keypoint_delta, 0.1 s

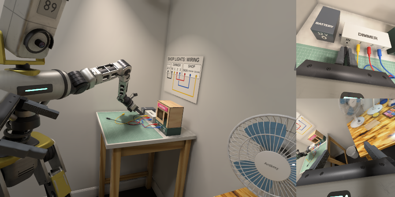R -206 166 338, 81 43 40, 27 32 -91, 110. L -19 402 1264, 72 63 29, 38 0 -93, 11. Base. Camera 1256, 2 21 98, 100 -9 0

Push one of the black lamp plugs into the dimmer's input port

R500500500 L510499503496501510504501491 B500500500
